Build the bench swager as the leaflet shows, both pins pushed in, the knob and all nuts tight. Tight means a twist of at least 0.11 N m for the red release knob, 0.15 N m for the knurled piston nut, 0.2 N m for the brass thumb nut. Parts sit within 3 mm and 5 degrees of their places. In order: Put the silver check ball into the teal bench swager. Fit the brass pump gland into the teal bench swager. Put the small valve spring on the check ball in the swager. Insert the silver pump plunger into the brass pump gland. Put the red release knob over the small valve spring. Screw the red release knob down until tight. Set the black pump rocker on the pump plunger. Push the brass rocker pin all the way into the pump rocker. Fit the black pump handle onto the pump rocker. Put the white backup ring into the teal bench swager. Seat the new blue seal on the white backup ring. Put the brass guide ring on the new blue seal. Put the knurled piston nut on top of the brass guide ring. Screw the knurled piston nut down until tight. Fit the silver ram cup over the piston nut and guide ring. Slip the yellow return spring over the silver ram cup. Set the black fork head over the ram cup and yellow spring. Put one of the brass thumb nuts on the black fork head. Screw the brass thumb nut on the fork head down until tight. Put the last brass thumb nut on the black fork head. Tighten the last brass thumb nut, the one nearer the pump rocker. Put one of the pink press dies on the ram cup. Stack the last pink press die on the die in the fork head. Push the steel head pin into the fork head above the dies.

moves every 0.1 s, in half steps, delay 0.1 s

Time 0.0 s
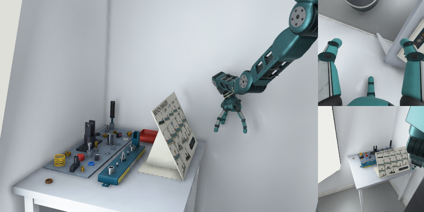C515 R595612594500600500409500542148t500416653i573542653m427542653e598545539

hold
R492500497504492498500t500506500i495497500m505497500
R480500492506480495500t500512500i490494500m510494500
R469500482510466493500t500511500i490494500m510494500
R461496474513456489500t500509500i491495500m509495500
R454490464515446486500t500506500i491495500m509495500
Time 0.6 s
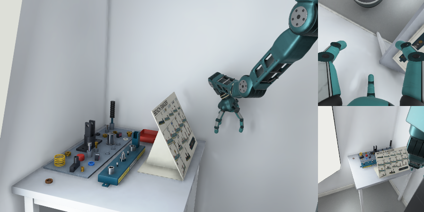C515 R590612592503600505404501526128t500427653i562536653m437536653e596549534

R451482453518440482500t500505500i491495500m509495500
R450474437522436481500t500505500i491495500m509495500
R450464424526434481500t500507500i491495500m509495500
R449452411527436483500t500508500i491495500m509495500
R446442402529438486500t500508500i490494500m510494500
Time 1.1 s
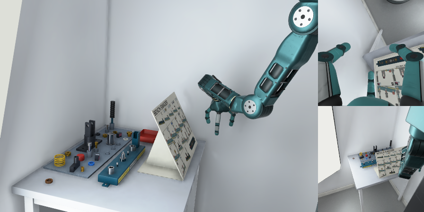C515 R578605578510595528405518474102t500437653i549529653m450529653e596563509

R440434402527444492500t500508500i490494500m510494500
R435430409523448498500t500508500i490494500m510494500
R425426421518454500500t500508500i490494500m510494500
R414426432512460501500t500508500i489494500m511494500
R407424440507466497500t500511500i489494500m511494500
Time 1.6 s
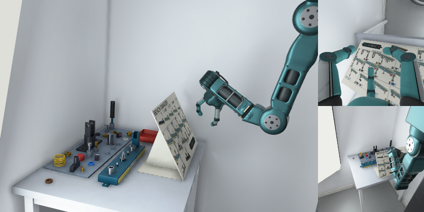C515 R561587555496587550427532439071t500450653i535520653m465520653e604569488

R403422445505468491500t500512500i489493500m511493500
R399424446502472486500t500513500i489493500m511493500
R399428446500476478500t500513499i494497499m506497499
R396436445503478470500t500513499i494497499m506497499
R395448442507478463500t500513500
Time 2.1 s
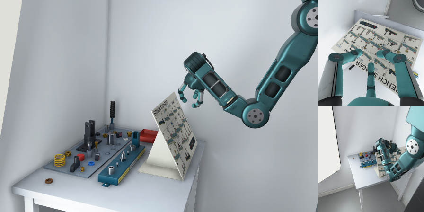C515 R535568541495586551450542425037t500468653i521512653m479512653e586564488

R399466442509480463500t500503499i494496498m506496498
R410484446511482464500t500510495i482490491m518490491
R427496453513484467500t500503500i500500501m500500501
R446502461512486474500t500508498i494497497m506497497
R467504473508490485500t500496503i509505505m491505505
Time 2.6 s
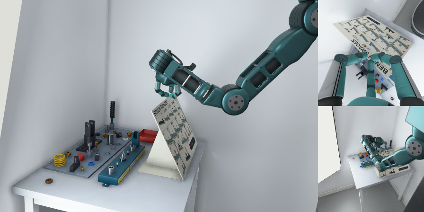C515 R513561527513579560479562424013t500481651i511506649m489506649e564552481

R486502489t500499501i503501501m497501501
R497500499500498500500t500497502i506504503m494504503
Rt500500501
hold
hold
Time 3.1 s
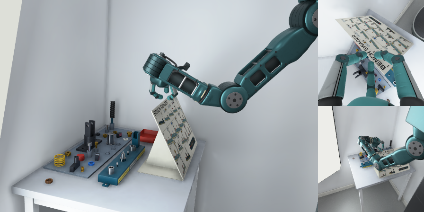C515 R510562525515577562484564425023t500479652i517510652m483510652e561550479

B501500498
B509500490
B521500474
R496502506 B536499455
B547497440
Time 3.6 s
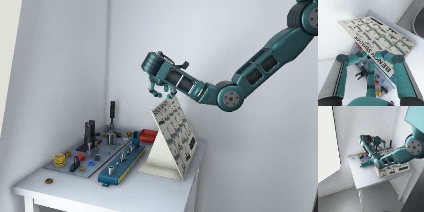C515 R509561532517577562481564426024t500480653i517510652m483510652e558550483

R491508512 B555497432
B557496431
B555497434
B548497441
B537498455
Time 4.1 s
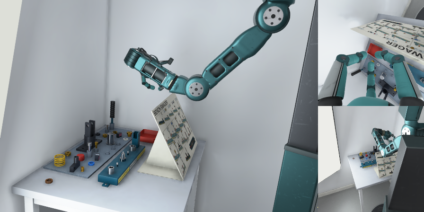C515 R501562577532577556464564432024t500480653i517510652m483510652e540550514

B524499470
R503496492 B510499490
B506500508
B510500523
R500498494 B520500538
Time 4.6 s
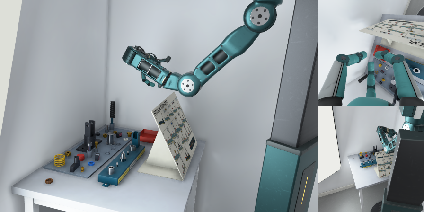C515 R501562588535577554460564434024t500480653i517510652m483510652e534550528

B527501551
R488506508 B534502564
B538502572
B541502576
R501498494 B541503578
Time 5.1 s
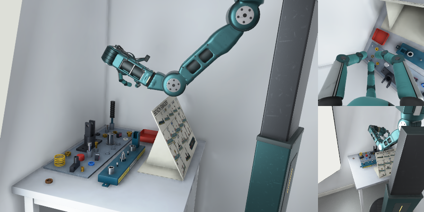C515 R471562577523577560474564428024t500480653i517510652m483510652e518550524

R501498494 B540503579
B538503573
B534502563
R501500502 B528502552
B521501540
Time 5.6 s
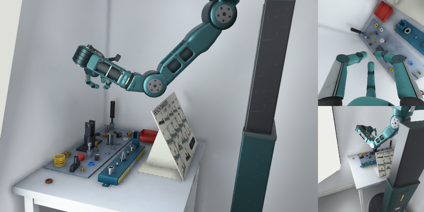C515 R440562553508577564493564424024t500480653i517510652m483510652e498550514

R506498500 B513501525
hold
R507498504
hold
hold
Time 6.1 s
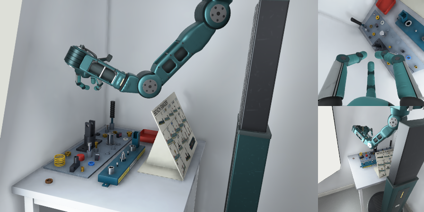C515 R434562546503577564498564423024t500480653i517510652m483510652e493550510

hold
hold
R498500499
hold
hold
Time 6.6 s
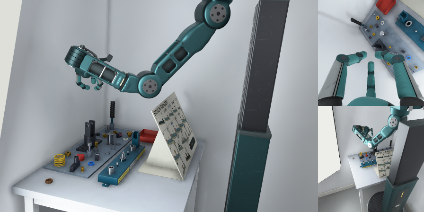C515 R434562547504577564498564423024t500480653i517510652m483510652e493550510

hold
hold
E498510
E495533
E491558
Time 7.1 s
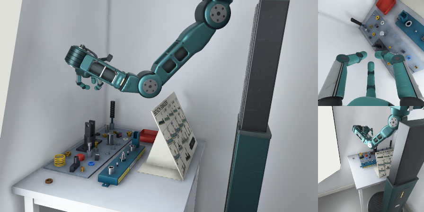C515 R434562547503577564498564423024t500480653i517510652m483510652e493550510

E489571
E491561
hold
hold
hold
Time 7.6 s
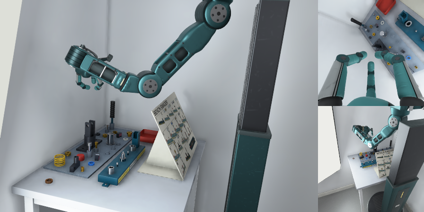C515 R434562547503577564498564423024t500480653i517510652m483510652e493550510

hold
hold
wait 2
R506512517496500499500
R514526536491502499500
R522540556485504499500
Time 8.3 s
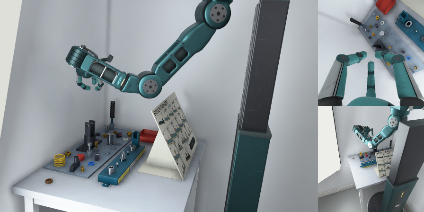C515 R435563549504578563498563422024t500480653i517510652m483510652e493550511

R527548571480504498500
R532560586476504497500
R538568597473504496500
R542574602472504497500
R542574602472504499500
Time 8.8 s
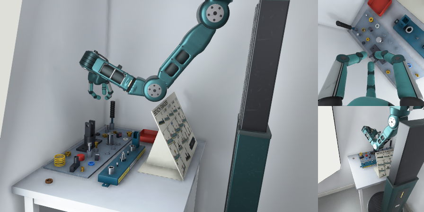C515 R443578569508589546496546411024t500480653i517510652m483510652e499556523

R542574602472504499500
R544574603472502499500
R546574603473500502500
R548574602476500504500
R551574599478498505500
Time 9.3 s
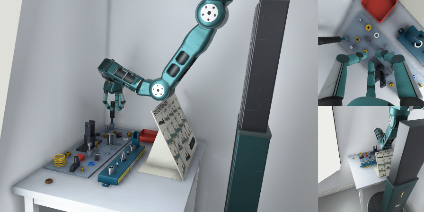C515 R454598595509597522494522403024t500480653i517510652m483510652e507559538

R552576597479496507500
R554576594482494510500
R551572591484494509500
R544566578488494508500
R536560564492494507500
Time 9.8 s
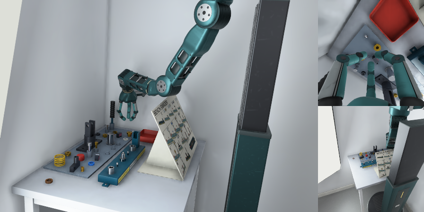C515 R468618619503600504497504400024t500480653i517510652m483510652e513557552

R524554541495496504500
R513544519497498503500
R504526505
R500510500
hold
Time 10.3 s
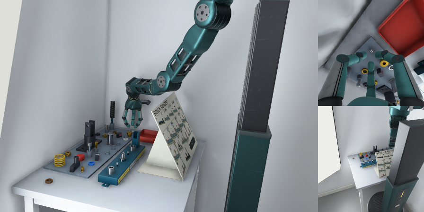C515 R472629626499600499499499400024t500480653i517510652m483510652e514554560

hold
R501492502500510500500
R503484501500522500500
R503476501499536498500
R503472501499544498500
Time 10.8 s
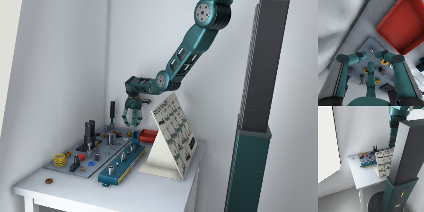C515 R472627626499600500489500401024t500480653i517510652m483510652e513554560

R503468501500546500500
R504470501500544500500
R503474501502538499500
R503480501501528497500
R502490499499516498500
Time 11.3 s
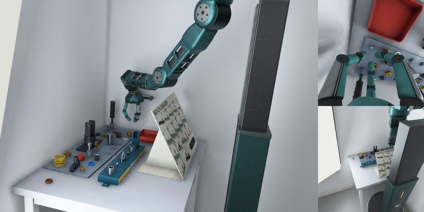C515 R473620626499600501453500412024t500480653i517510652m483510652e510550562

hold
hold
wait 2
R498510501e500512500
R498526501e500528500
R500542500e502542499
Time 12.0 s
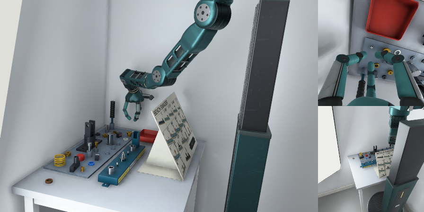C515 R473619626500600500450500414024t500480653i517510652m483510652e508550563

R500544500e502546499
R500538500e502540499
R500520500e502524499
Re502506499
hold
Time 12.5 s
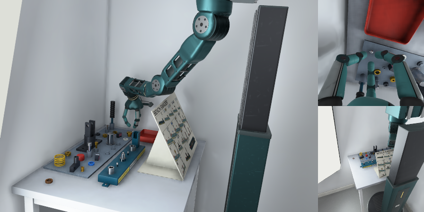C515 R473629626500600500450500414024t500480653i517510652m483510652e508560563

hold
hold
R500512500
R501524497
R501530497
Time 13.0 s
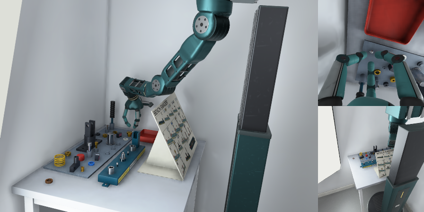C515 R473629626500600500450500414024t500480653i517510652m483510652e508559564

R500528500
R498524501
R500520500
hold
hold
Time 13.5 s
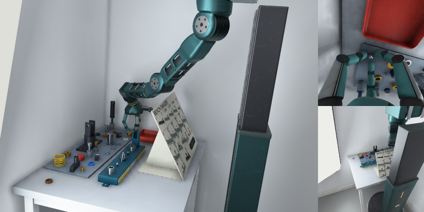C515 R473636626500600500450500414024t500480653i517510652m483510652e507557565

hold
hold
Rt500503500i498499500m502499500
Rt500506500i496498500m504498500
hold
Rt500506500i496497500m504497500
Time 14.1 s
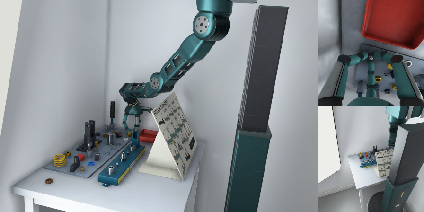C515 R473637626500600500450500414018t500484653i515509652m485509652e507557565

Rt500505500i496497500m504497500
Rt500505500i496497500m504497500
Rt500506500i495497500m505497500
Rt500502499i498499499m502499499
Rt500505497i494496496m506496496
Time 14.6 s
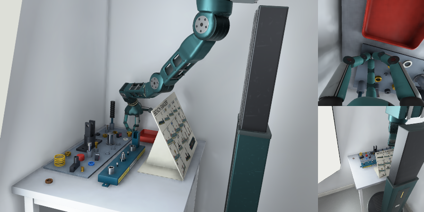C515 R473636626500600500450500414008t500490654i511506654m489507654e507557565

Rt500508495i490494493m511494493
R500500500t500509495i489494493m512493493
R500490500
R500480500
R500472500
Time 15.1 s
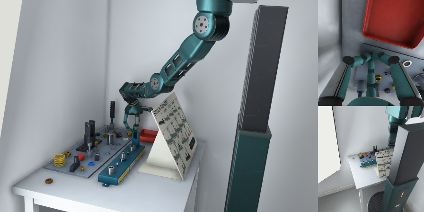C515 R473635626500600500450500414006t500490652i510506652m489506652e507557565

R502470499
R502478499
Rt500505498i494497497m507496496
Rt500503498i496497498
Rt500499501i502501502m499501502
Rt500502501i499500502m501499502
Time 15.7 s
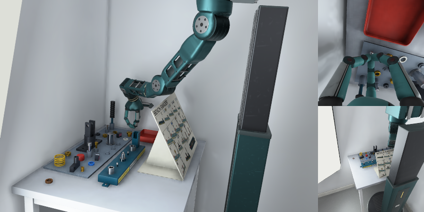C515 R473630626500600500450500414000t500492651i508504651m492504651e508559563

hold
Rt500504500i497498500m504498500
R500492500t500502499i498499499m503499499e500494500
R500478500t500505497i495497497m506496496e500478500
R500464500i494497497e500462500
R500456500t500505498e500456500
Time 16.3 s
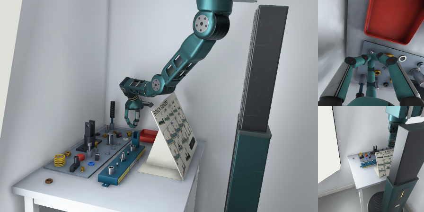C515 R473628626500600500450500414000t500492653i508504653m493504653e508558563

R502460499m506497497e500458500
R500472500e500470500
Re500486500
R500498500
hold
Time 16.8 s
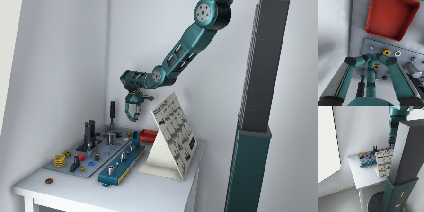C515 R474620626500600500450500414000t500493653i507504653m493504653e508549564

hold
R499506498500490500500
R499512498500478500500t500501498i498499498m502499498
R499520498500470500500t500494499i504503499m496503499
R500524500500466500500t500488500i510506500m490506500
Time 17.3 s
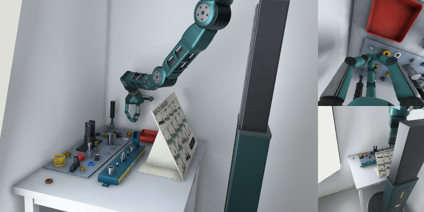C515 R473622626500600500456500410000t500493653i507504653m493504653e509550563

R500530500500474500500t500488500
R500534500501484502500
R500522500t500497500
R500510500500498500500
hold
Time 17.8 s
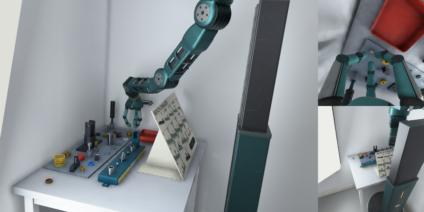C515 R473628626500600500474500403023t500480652i517510653m483510653e511552562

hold
R502510499
R502522499
R502530499
R500528500
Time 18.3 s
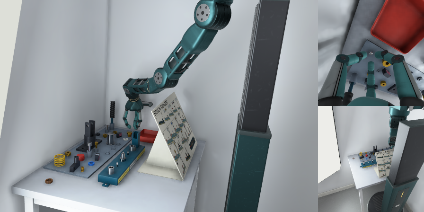C515 R474631626500600500474500403024t500479653i517510653m483510653e510551563

R500524500
R500518500
R500510500
hold
hold
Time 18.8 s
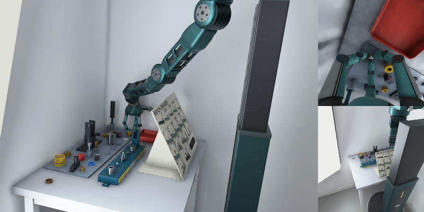C515 R474636626500600500474500403024t500479653i517510653m483510653e508548566

hold
Rt500505500i495497500m505497500
hold
Rt500505500m505497500
Rt500505500i495497500m506497500
Rt500505500i495497500m505497500
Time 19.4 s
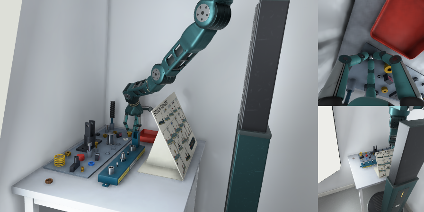C515 R474637626500600500474500403014t500484653i513508653m487507653e508548566

Rt500505500i495497500m506497500
Rt500502499i497498498m504498498
Rt500505497i493496495m508495495
Rt500508495i489494493m512493492
Rt500509495i488493493m512493492
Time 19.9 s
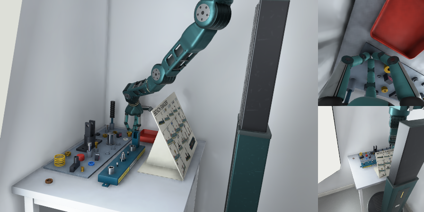C515 R474636626500600500474500403008t500487653i511506653m490506654e508548565

R500494500
R500484500
R502476499
R502470499
R500474500
